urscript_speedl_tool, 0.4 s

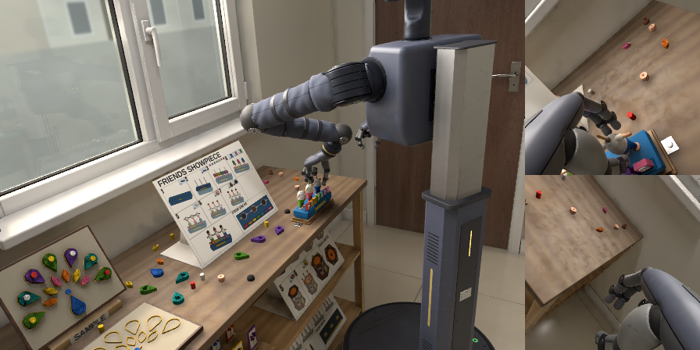R 399 580 1711, 0 100 0, -97 0 23, 37, tips 15 21 124, 24 73 125, 6 73 125, -10 40 66, -21 40 59. L 143 610 1444, -2 100 -1, 84 1 -53, 34, tips 16 -22 124, 24 -71 126, 6 -71 126, -10 -41 60, -22 -40 54. Base. Camera 1443, -4 36 93, 99 10 0

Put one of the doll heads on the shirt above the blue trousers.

speedl(in_tool([0.000, 0.000, 0.000, 0.00, 0.00, 0.00]), a=5) # right
rq_move(156) # right
set_thumb([0.000, 0.000, 0.000]) # right
set_index([0.000, 0.000, 0.000]) # right
set_middle([0.000, 0.000, 0.000]) # right
set_ring([0.000, 0.000, 0.000]) # right
set_little([0.000, 0.000, 0.000]) # right
speedl(in_tool([0.000, 0.000, -0.019, 0.00, 0.00, 0.00]), a=5) # left
rq_move(154) # left
set_thumb([0.000, 0.000, 0.000]) # left
set_index([0.000, 0.000, 0.000]) # left
set_middle([0.000, 0.000, 0.000]) # left
set_ring([0.000, 0.000, 0.007]) # left
set_little([0.002, 0.000, 0.004]) # left
set_base([0.000, 0.000, 0.000])
